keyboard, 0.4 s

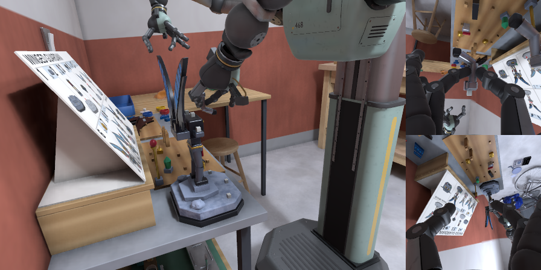R -160 0 986, 2 81 -59, 100 -2 2, 56, tips 0 -38 145, 23 101 131, 0 36 147, -23 101 131. L -7 138 622, -37 70 61, -85 0 -52, 5, tips 0 13 144, 23 -78 145, 0 -11 146, -23 -84 143. Base. Camera 345, -3 34 94, 100 8 0

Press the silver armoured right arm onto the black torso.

L> d25 r25 s87 k1 x5
